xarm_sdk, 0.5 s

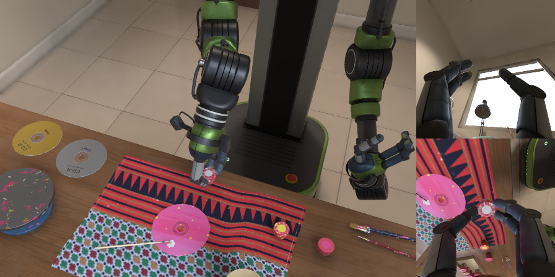R 652 -28 68, -3 3 -100, -99 15 3, 25, tips 0 -21 146, 12 23 146, -12 20 146. L 436 320 92, 9 18 98, 42 -90 12, 47, tips 0 32 145, 12 -32 147, -12 -31 146. Camera 1110 140 702, -64 -24 -73, -36 93 1
right.set_servo_cartesian([652.1, -28.4, 67.6, 178.1, 1.4, -98.5])
right.set_gripper_position(168)
right.move_thumb(0.0, -20.9, 145.6)
right.move_index(11.5, 22.6, 146.2)
right.move_middle(-11.5, 19.7, 146.1)
left.set_servo_cartesian([435.9, 320.5, 91.6, 7.1, -9.1, -156.2])
left.set_gripper_position(314)
left.move_thumb(0.0, 32.3, 145.1)
left.move_index(11.5, -31.6, 146.8)
left.move_middle(-11.5, -31.2, 146.5)

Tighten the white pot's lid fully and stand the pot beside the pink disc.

right.set_gripper_position(70)
right.move_thumb(0.0, -16.3, 143.9)
right.move_index(11.5, 17.6, 144.8)
right.move_middle(-11.5, 15.8, 144.9)
left.set_servo_cartesian([435.9, 320.3, 91.7, 7.1, -9.1, -156.2])
left.move_thumb(0.0, 32.2, 145.2)
left.move_middle(-11.5, -31.4, 146.5)
